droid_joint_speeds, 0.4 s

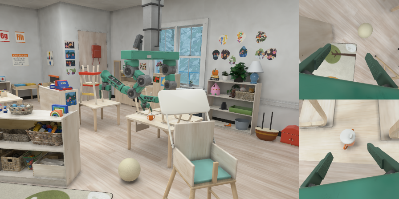R joints -6 -10 24 72 116 92 51, 476 -325 669, 24 -56 -80, -92 -39 0, 104. L joints 23 -61 90 90 115 156 -147, 309 357 937, 7 -2 -100, -84 -53 -5, 104. Torso joints 248. Base. Camera -1696 1327 1370, 78 -60 -20, -61 -79 2

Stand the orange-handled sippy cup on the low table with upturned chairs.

done
